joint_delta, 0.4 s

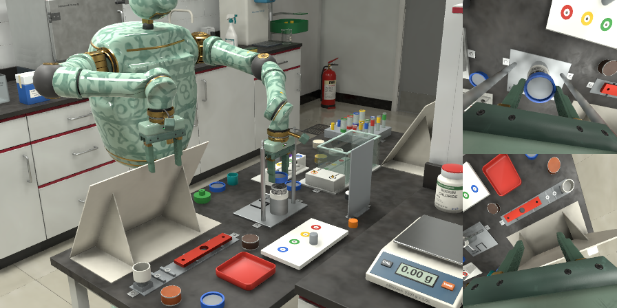R joints 109 57 -103 95 130 -105 84, 502 -343 277, 0 0 -100, -25 -97 0, 67. L joints 91 5 -105 54 120 -88 75, 578 50 135, 0 0 -100, 0 -100 0, 57. Torso joints 341. Base. Camera 1520 -1208 794, -63 69 -35, 75 66 -3

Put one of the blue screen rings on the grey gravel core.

L500505499505497502499486 B500500500
